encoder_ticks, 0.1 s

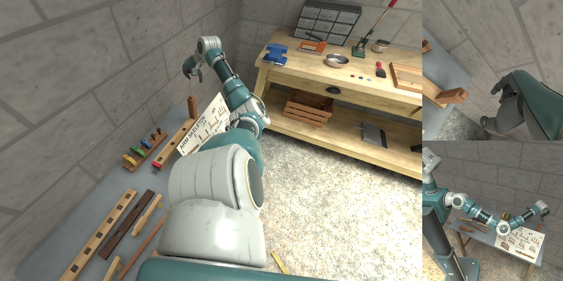R joints -29 56 72 69 56 -68 -45, 215 -816 322, -11 -33 -94, 94 -33 0, 31, tips 15 15 125, 15 78 126, 6 44 74, -10 40 66, -21 39 60. Torso joints 818. Base. Head -84 52. Camera 58 -82 793, 6 -61 -79, -99 -10 0
1715,2686,2866,2828,2686,1276,1537,31,15,15,125,15,78,126,6,44,74,-10,40,66,-21,39,60,818,0,0,2048,1092,2639

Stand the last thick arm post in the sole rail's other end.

1713,2683,2868,2834,2685,1275,1539,31,14,15,125,16,77,126,6,44,74,-10,40,66,-21,39,60,818,-5,5,2048,1092,2639
